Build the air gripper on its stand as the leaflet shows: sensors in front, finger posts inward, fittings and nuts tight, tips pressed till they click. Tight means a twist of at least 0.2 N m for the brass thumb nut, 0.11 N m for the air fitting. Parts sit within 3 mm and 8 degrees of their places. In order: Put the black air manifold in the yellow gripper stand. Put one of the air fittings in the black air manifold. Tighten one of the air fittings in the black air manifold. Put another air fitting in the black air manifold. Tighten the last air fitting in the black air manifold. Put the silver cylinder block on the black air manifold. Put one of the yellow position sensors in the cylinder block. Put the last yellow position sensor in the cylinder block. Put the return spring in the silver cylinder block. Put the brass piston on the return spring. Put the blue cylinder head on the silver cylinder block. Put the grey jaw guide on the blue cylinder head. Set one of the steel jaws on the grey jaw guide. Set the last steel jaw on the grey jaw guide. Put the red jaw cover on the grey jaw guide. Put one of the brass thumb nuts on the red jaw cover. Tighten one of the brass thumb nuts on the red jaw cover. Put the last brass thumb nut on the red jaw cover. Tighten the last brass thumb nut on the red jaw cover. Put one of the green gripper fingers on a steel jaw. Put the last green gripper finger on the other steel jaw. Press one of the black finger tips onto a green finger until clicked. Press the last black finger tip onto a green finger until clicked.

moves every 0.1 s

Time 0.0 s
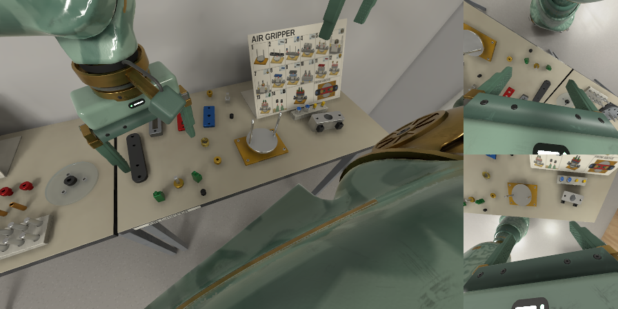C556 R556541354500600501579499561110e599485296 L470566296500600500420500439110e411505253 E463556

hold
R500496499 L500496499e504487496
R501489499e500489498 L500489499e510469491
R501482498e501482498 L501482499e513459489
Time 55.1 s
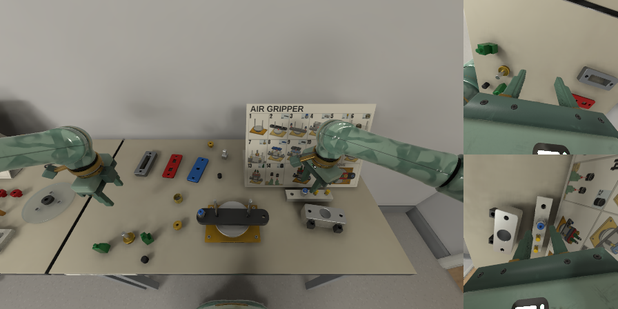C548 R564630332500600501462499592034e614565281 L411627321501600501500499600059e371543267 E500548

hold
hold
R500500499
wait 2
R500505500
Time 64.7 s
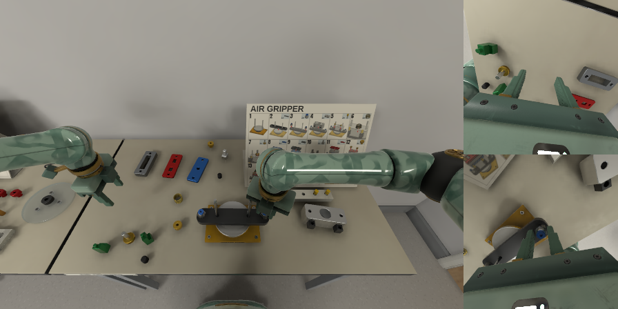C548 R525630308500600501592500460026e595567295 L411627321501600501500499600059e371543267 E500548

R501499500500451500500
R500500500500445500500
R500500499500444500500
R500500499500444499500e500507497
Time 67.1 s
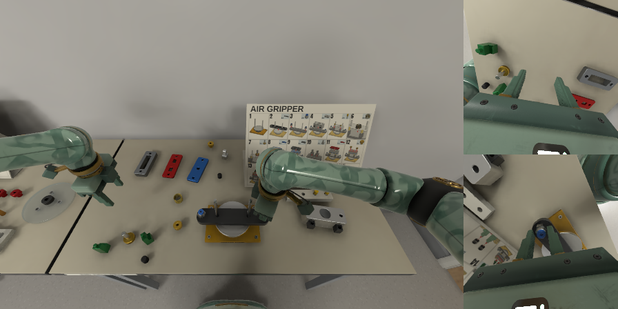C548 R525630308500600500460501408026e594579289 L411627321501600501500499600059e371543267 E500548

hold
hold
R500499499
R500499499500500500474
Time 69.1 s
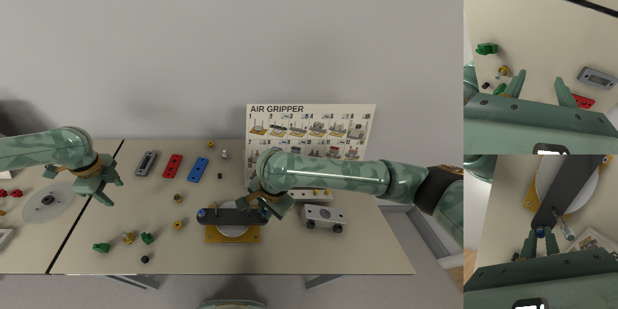C548 R525630308500600501442499581017e595573292 L411627321501600501500499600059e371543267 E500548

R500499500500556501500e502498501
R500499500500556501500
R500499500500556500500
R500499500500557500500
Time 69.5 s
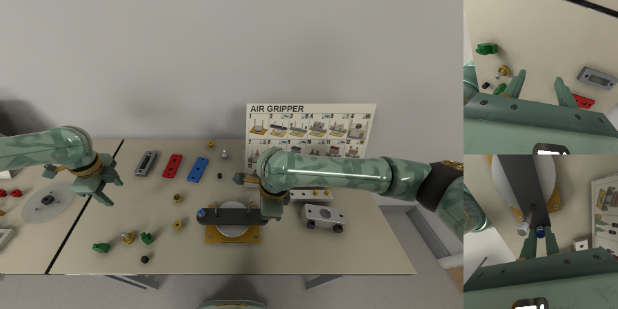C548 R525630308500600501510499600017e595571293 L411626321501600501500499600059e371543267 E500548

R500499500501557500500
R501499500501557500500
R501499500500557500500e500497501
R501500500500556500500
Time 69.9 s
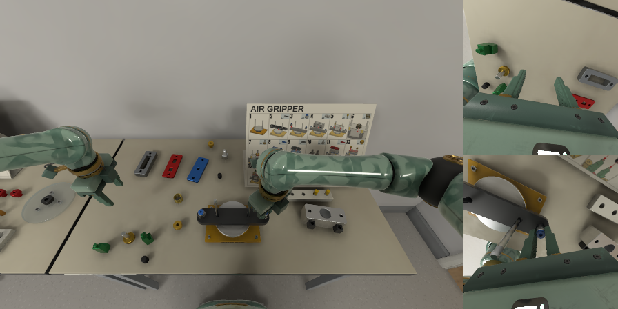C548 R525630308500600501580499559017e595569294 L411627321501600501500499600059e371543267 E500548

R501500500500556500500
R500499499501556500500
R501499499501556500500
R500499499500549500500
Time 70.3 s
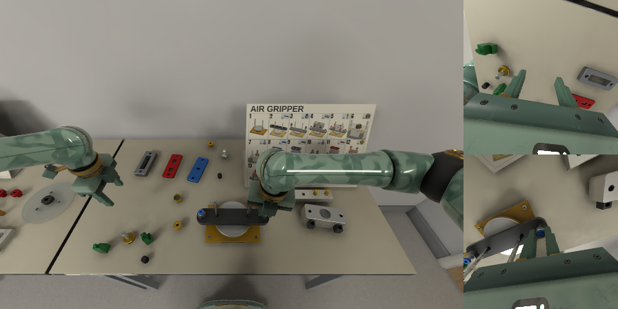C548 R525630308500600501598500482017e595566295 L411627321501600501500499600059e371543267 E500548

R501499500500537500500e500499500
R501499500500522500500
hold
hold
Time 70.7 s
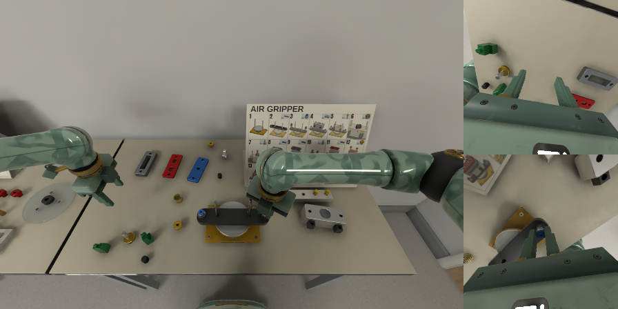C548 R525630308500600501585500447017e595566295 L411627321501600501500499600059e371543267 E500548

R501499500501500500500
hold
hold
R501499500500500500515
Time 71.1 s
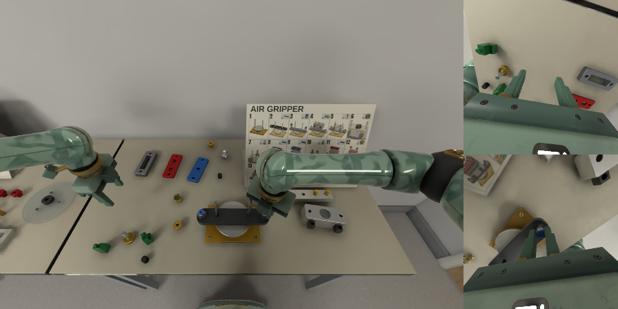C548 R525630308500600501585500447017e595566295 L411627321501600501500499600059e371543267 E500548

R501499500500500500509
hold
R499500499500499500500
hold
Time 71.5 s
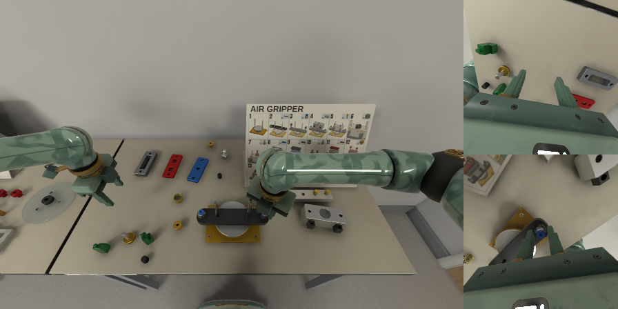C548 R525630308500600501585500447026e595566295 L411627321501600501500499600059e371543267 E500548

hold
R501499500500495500500
R501499500500486500500
R500499500500473500500
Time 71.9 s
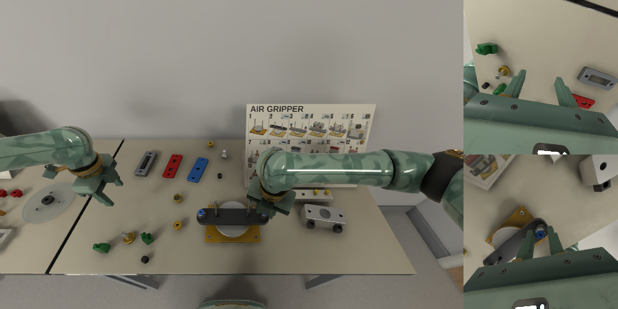C548 R525630308500600501592500460026e595566295 L411627321501600501500499600059e371543267 E500548

R500500500500457500500
R500500500500447500500
R500500500500444500500
R500500499500443500500
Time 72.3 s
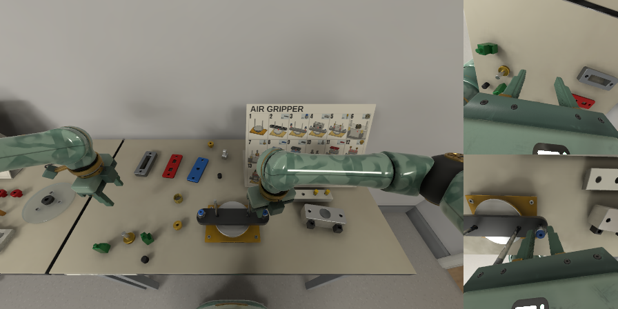C548 R525630308500600501597500524026e595568295 L411627321501600501500499600059e371543267 E500548

R500499499500443499500e500508497
R500499499500444499500
R500500499500444500500
R500500500500444500500
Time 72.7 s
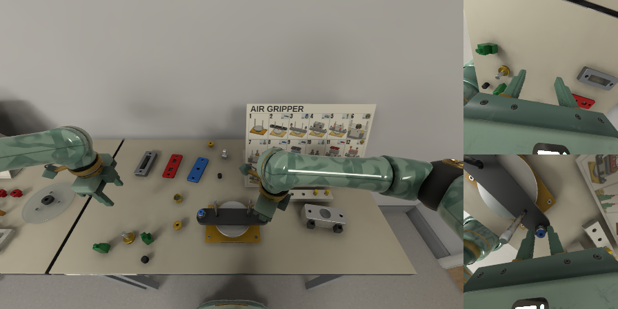C548 R525630308499600501538499592026e596570293 L411627321501600501500499600059e371543267 E500548

R500500500500444500500
R500500499500443500500
R500499499500443500500
R500499499500443500500e499507497
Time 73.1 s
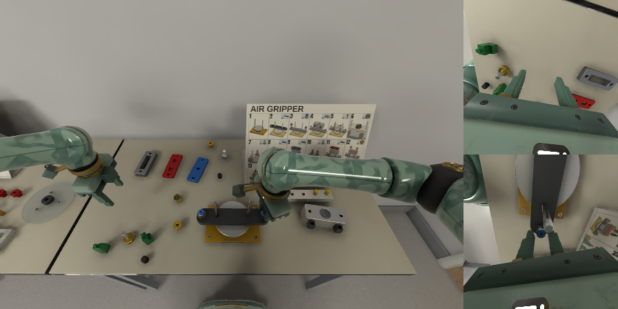C548 R525630308499600500457499590026e596572293 L411627321501600501500499600059e371543267 E500548

R500500500500444500500
R500500500501444500500
R500500500501444500500
R500499499500443499500
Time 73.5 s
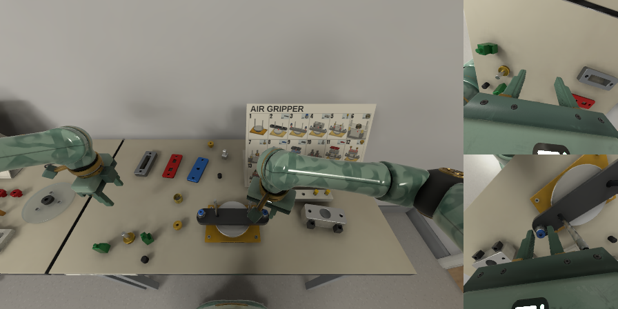C548 R525630308500600500405499530026e595574291 L411627321501600501500499600059e371543267 E500548

R500499499500444499500e498507497
R500500500500444500500
R500500499500444500500
R501500499500444500500
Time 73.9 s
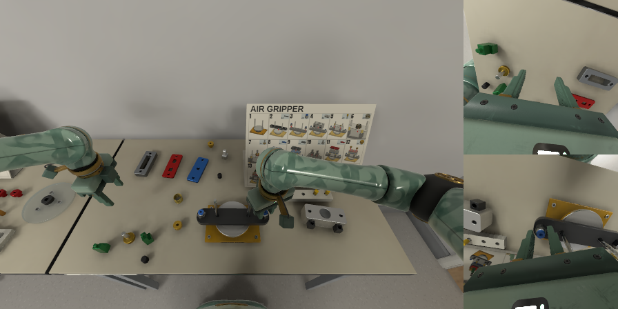C548 R525630308500600500414500450026e595577290 L411627321501600501500499600059e371543267 E500548

R500500499500443500500
R500500500500451500500
R500499500500464500500
R500499500500479500500
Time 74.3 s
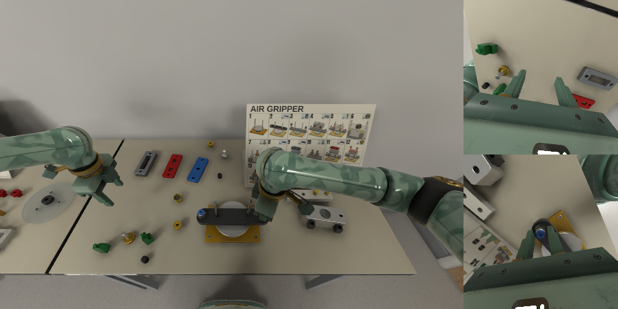C548 R525630308501600500460501408026e594578290 L411627321501600501500499600059e371543267 E500548

R500500499500491500500
R500500499
hold
R500499500500500500474
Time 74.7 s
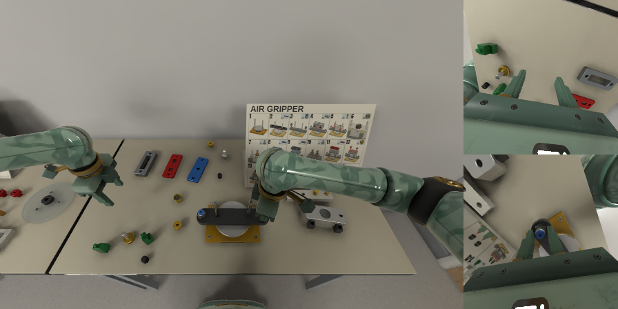C548 R525630308501600500464501407026e594578290 L411627321501600501500499600059e371543267 E500548

hold
hold
hold
R500500499500502500500
R500500500500510500500e500503498
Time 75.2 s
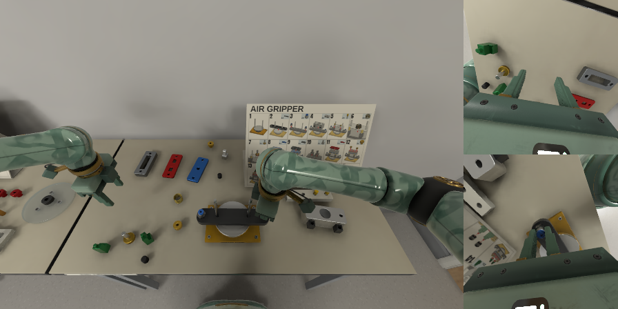C548 R525630308500600500462500408017e594578290 L411627321501600501500499600059e371543267 E500548

R500500500500520500500
R500500500501536500500
R500500500501549500500
R500500500501555500500
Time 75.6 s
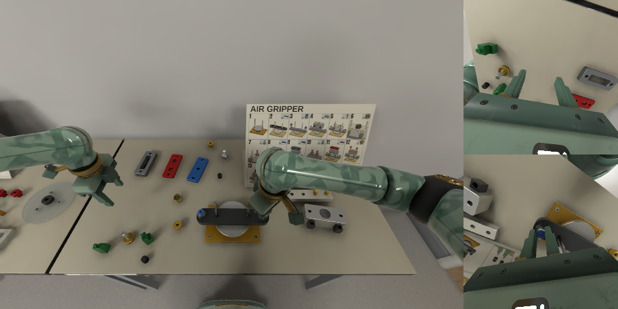C548 R525630308500600500418500443017e594577290 L411627321501600501500499600059e371543267 E500548

R500500500501556500500
R500500500500557500500e502497502
R501500500500556500500
R501500500500557500500
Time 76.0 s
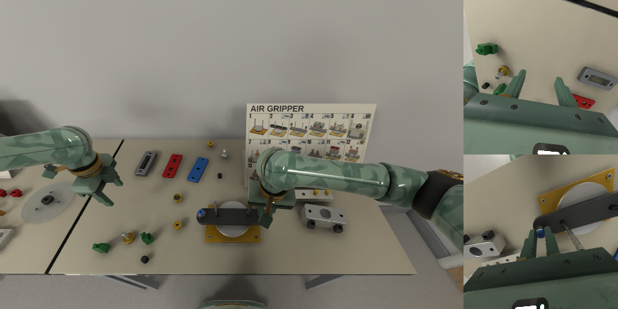C548 R525630308500600500402500522017e595575291 L411626321501600501500499600059e371543267 E500548

R501500500500557500500
R501500500500556500500
R501500500501557500500e501497501
R501499500501556500500
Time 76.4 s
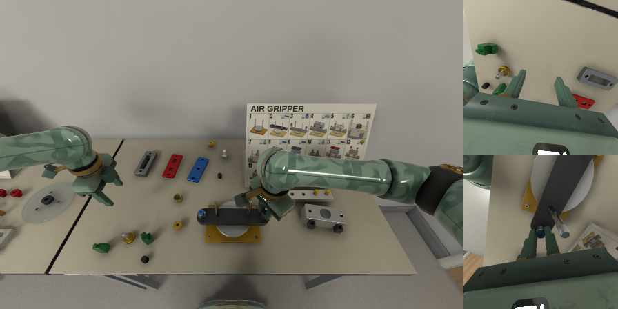C548 R525630308500600501450499587017e596573292 L411627321501600501500499600059e371543267 E500548

R501499500500557500500
R501500499500557500500
R501499499500557500500
R501499499500557500500e501497501
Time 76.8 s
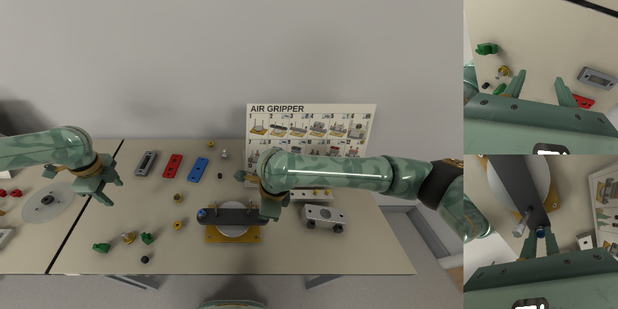C548 R525630308500600501521499598017e596570293 L411627321501600501500499600059e371543267 E500548

R501499499500557500500
R501499499500556500500
R501499499500556500500
R501499499500556500500
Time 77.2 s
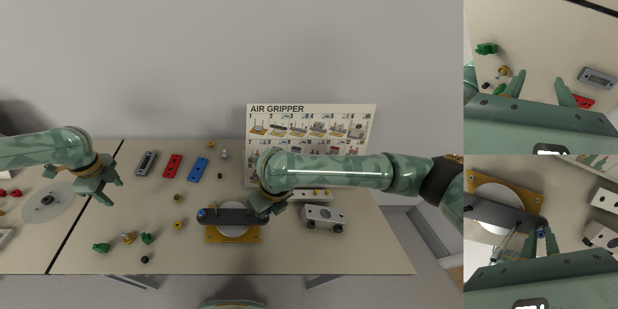C548 R525630308500600501591500541017e596568294 L411627321501600501500499600059e371543267 E500548

R501499499500556500500
R501499499500556500500e500497501
R501499499500555500500
R501499499500543500500
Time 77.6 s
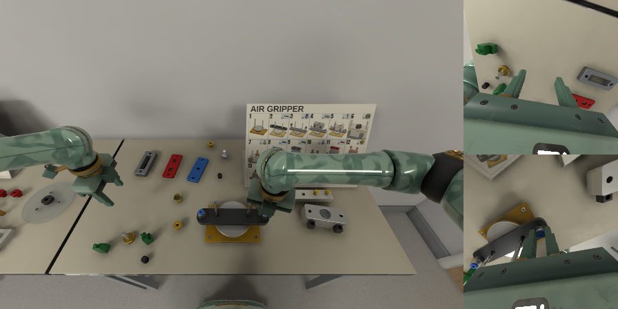C548 R525630308500600501593500464017e595567295 L411627321501600501500499600059e371543267 E500548

R501499499500528500500
R501499499500514500500
R501499499500505500500
hold
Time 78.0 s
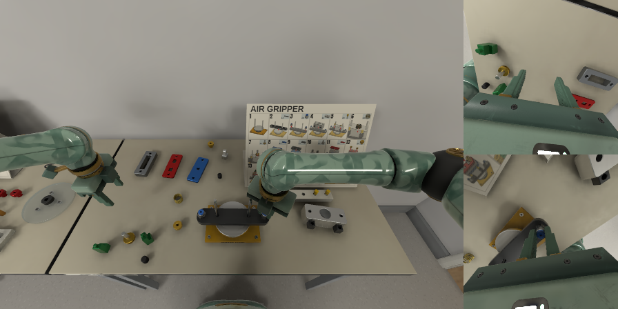C548 R525630308500600501585501447017e595566295 L411627321501600501500499600059e371543267 E500548

hold
R501499499500499500514
R501499499500499500509
hold
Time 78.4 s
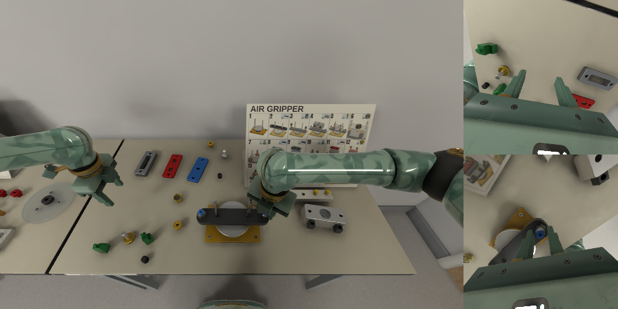C548 R525630308500600501585501447026e596566295 L411627321501600501500499600059e371543267 E500548

hold
R500500500500495500500
R500499500500486500500
R500499500500473500500
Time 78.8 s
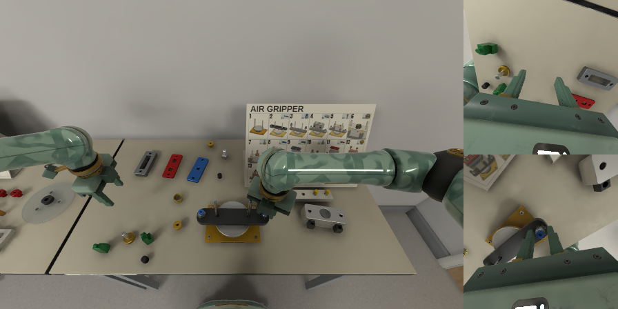C548 R525630308500600501591501460026e596566295 L411627321501600501500499600059e371543267 E500548

R500499499500457500500
R500500499500447500500
R500500500500444500500e500507497
R500500500500444500500
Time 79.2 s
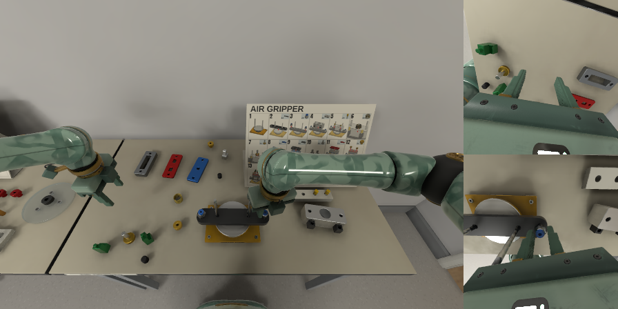C548 R525630308499600501594500534026e596568294 L411627321501600501500499600059e371543267 E500548

R500500499500443499500
R500499500501443500500
R500499500500443500500
R500500499500444499500e500508497
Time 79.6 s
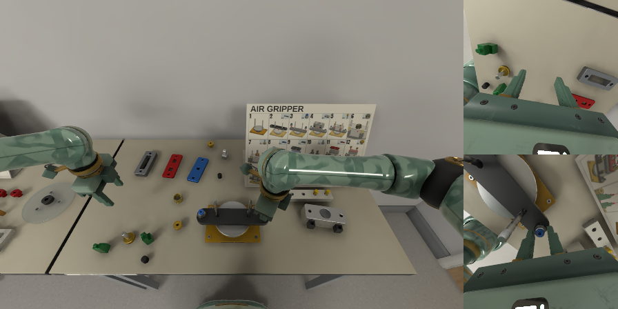C548 R525630308499600501539500592026e596569294 L411627321501600501500499600059e371543267 E500548

R500500499500444499500
R500500499500443500500
R500500500500443500500
R500500500500443500500
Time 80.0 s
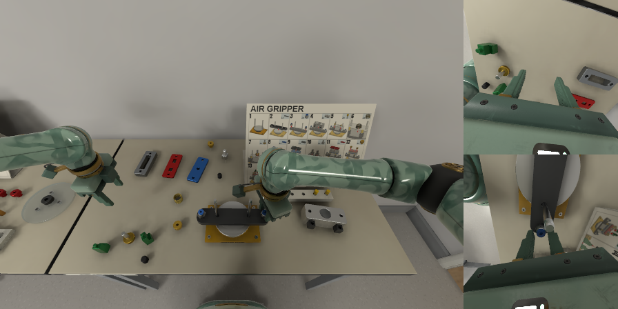C548 R525630308500600500457499591026e596572292 L411626321501600501500499600059e371543267 E500548

R500499500500444500500
R500499500500444500500e499507496
R500500499500443500500
R500500499501444500500
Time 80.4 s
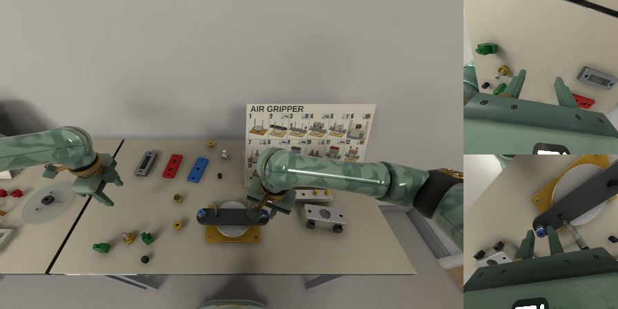C548 R525630308500600500405500530026e595575291 L411627321501600501500499600059e371543267 E500548

R500500500501443500500
R500500500500443500500
R500500500500443500500e499507497
R500500499500443500500
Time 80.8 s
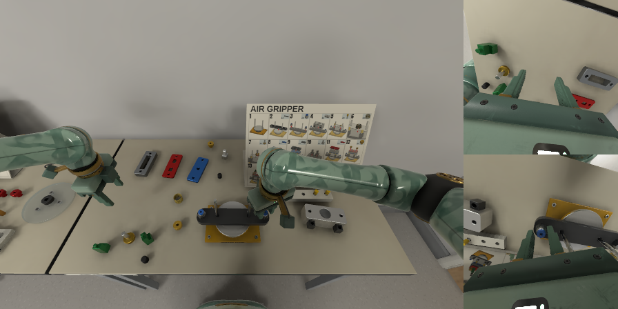C548 R525630308500600500414500449026e595576290 L411627321501600501500499600059e371543267 E500548

R501500499500444500500
R500499500500452500500
R500499500500464500500
R500500500500478500500
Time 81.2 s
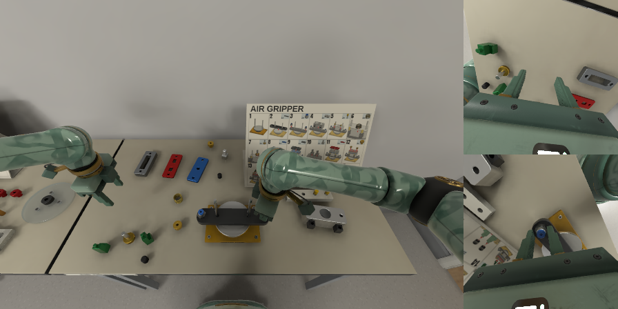C548 R525630308500600500460500408026e595578290 L411626321501600501500499600059e371543267 E500548

hold
R500500499500498500500
hold
R500500499500500500474
hold
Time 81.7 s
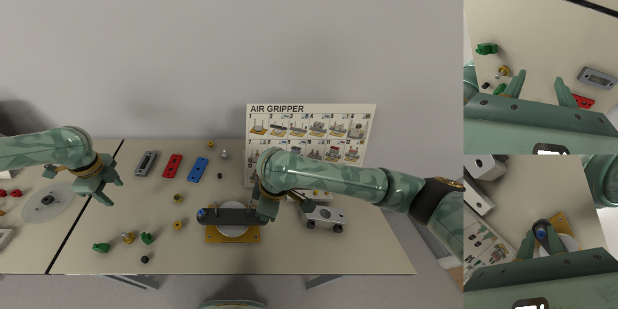C548 R525630308500600500464500407018e595578289 L411627321501600501500499600059e371543267 E500548

hold
hold
R500499500500504500500e499503498
R500499500500510500500
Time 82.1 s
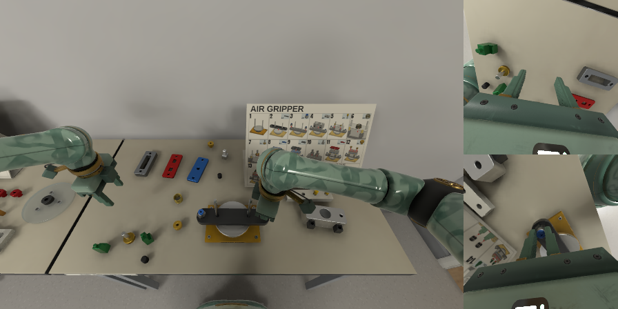C548 R525630308500600500460500408017e595579289 L411627321501600501500499600059e371543267 E500548

R500499500500523500500
R500499500500540500500
R500499500500551500500
R501499500500555500500
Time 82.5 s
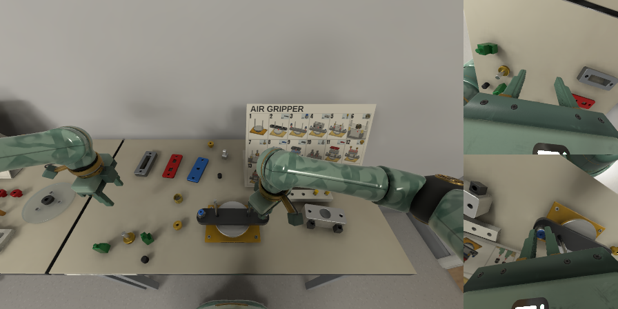C548 R525630308500600500415500447017e595577290 L411627321501600501500499600059e371543267 E500548

R501499500501555500500
R501499499500555500500e501497502
R501499499500555500500
R501499500500555500500
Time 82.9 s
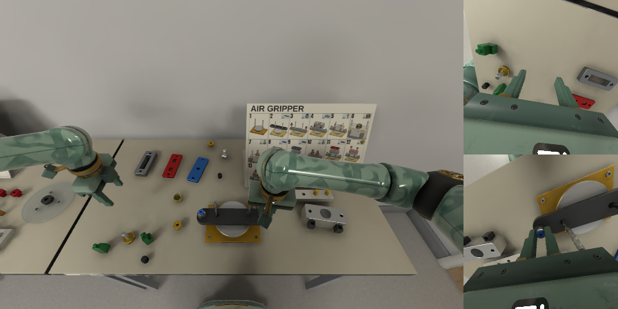C548 R525630308500600500403499524017e595575291 L411626321501600501500499600059e371543267 E500548

R501499500500556500500
R501499500500555500500
R502499500500555500500e501496501
R502499500500555500500
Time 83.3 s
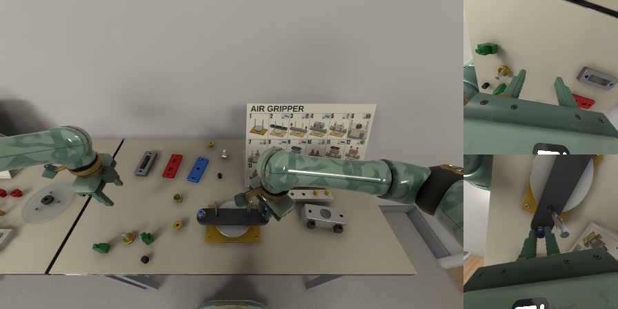C548 R525630308499600501451499587017e596573292 L411627321501600501500499600059e371543267 E500548

R502499500500555500500
R502499500500555500500
R502499499500555499500
R502499499500555499500e500496502
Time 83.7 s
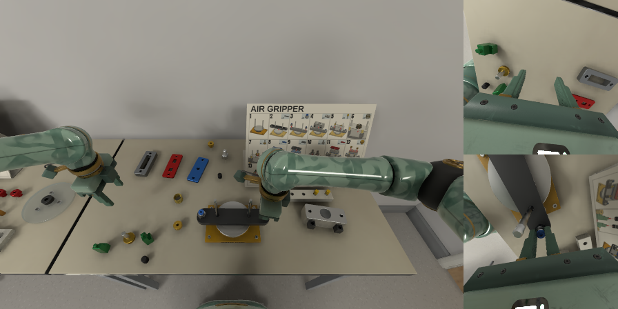C548 R525630308499600501529499596017e596570293 L411627321501600501500499600059e371543267 E500548

R502499499500555500500
R502499499500555500500
R502499499500555500500
R502499499500555500500
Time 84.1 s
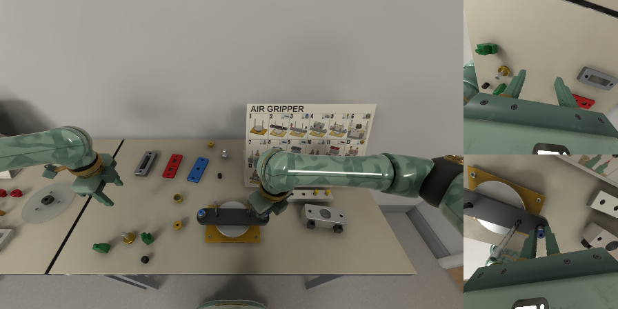C548 R525630308499600502589500545017e596569294 L411627321501600501500499600059e371543267 E500548

R502499499500552500500
R502499499500543500500e500498501
R502499499500536500500
R502499500500532500500
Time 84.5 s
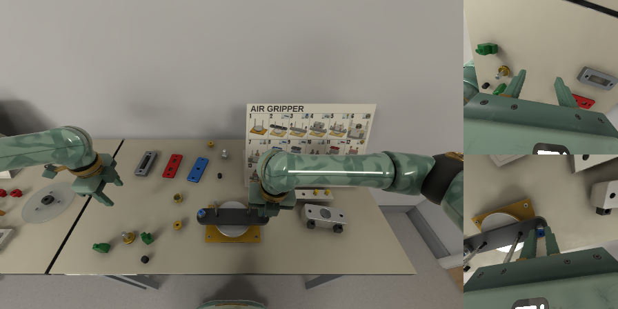C548 R525630308499600501599501486018e596567295 L411627321501600501500499600059e371543267 E500548

R502499501500528500500
R502499501500525499500
R502499500500522499500
R502499500500517500500
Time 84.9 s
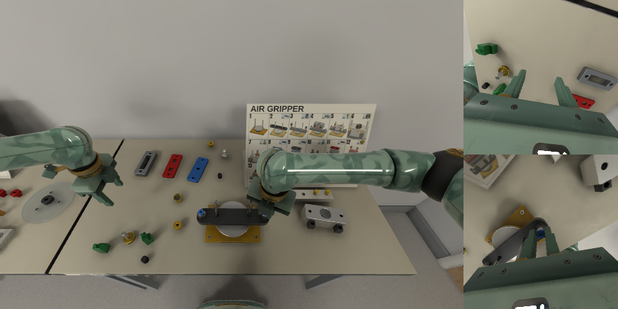C548 R525630308500600501589501454017e595566295 L411627321501600501500499600059e371543267 E500548

R502499500500512500500
hold
hold
hold
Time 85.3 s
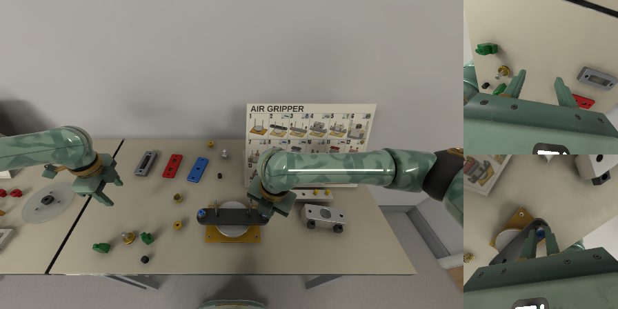C548 R525630308499600501585501447017e596566295 L411627321501600501500499600059e371543267 E500548

R501500499500507499500
R501500499500513499500
R501499499500510500500
hold
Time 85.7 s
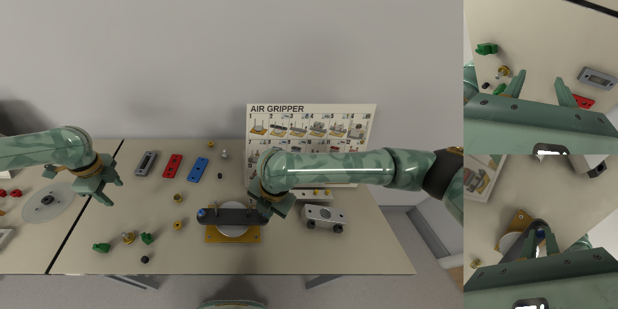C548 R525630308500600501578501437017e595565296 L411627321501600501500499600059e371543267 E500548

hold
R501499499500500500514
R501499499500500500511
hold
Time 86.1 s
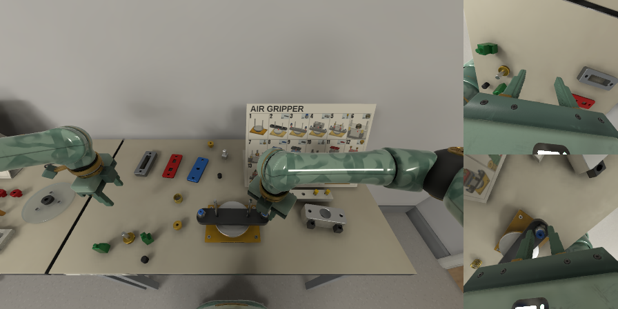C548 R525630308500600501578501437028e596565296 L411626321501600501500499600059e371543267 E500548

hold
R500499500
R501493500
R502485500
R504478500500497500500
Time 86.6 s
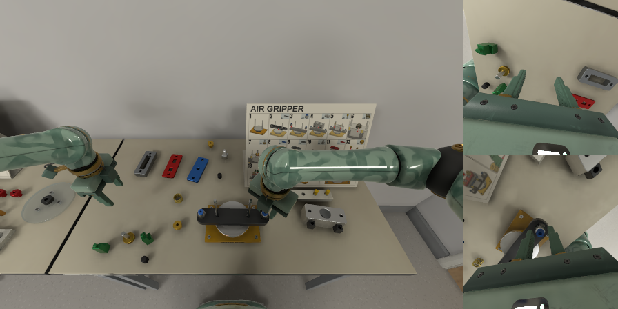C548 R525628308500600501578501437028e596563296 L411627321501600501500499600059e371543267 E500548

R509477500500493500500
R520484501500481500500e519494490
R531494501500468499540
R536501501500459499540
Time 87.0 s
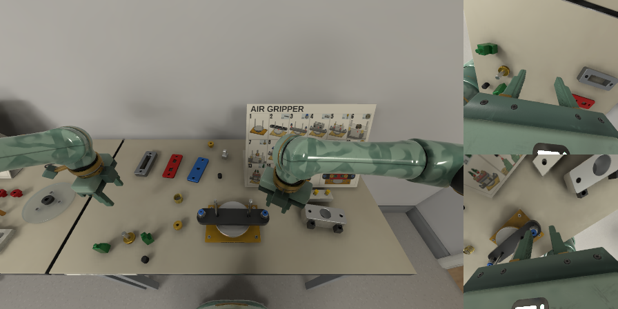C548 R533620309500600502592501460049e604560292 L411627321501600501500499600059e371543267 E500548

R535503502500456500521
R533503502500455500500
R533503502500455499500
R533503502500454499500
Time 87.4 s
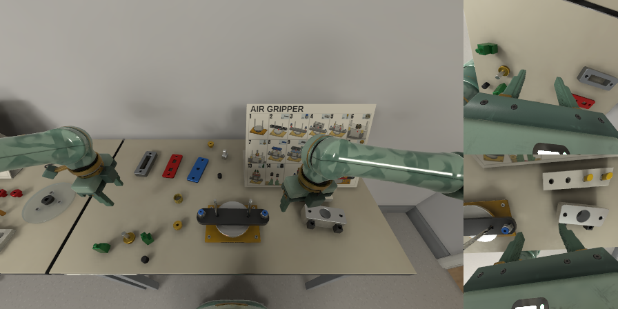C548 R546622309499600502599501516070e615561282 L411627321501600501500499600059e371543267 E500548

R532502501500454499500
R532501501500455499500
R532501502500455499500
R533503502500455499500
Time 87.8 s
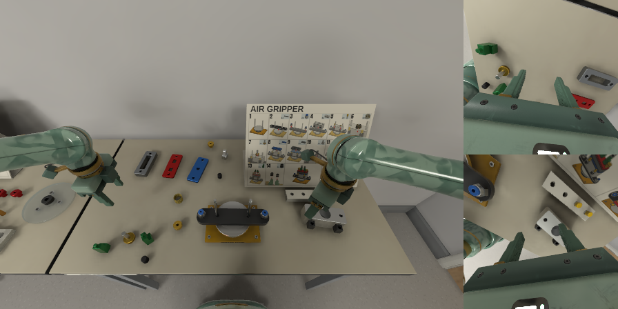C548 R560622310499600501568499574070e623560273 L411627321501600501500499600059e371543267 E500548

R532505501500458499500
R527510501500468499500
R519516501500479500500
R510516500500490500500
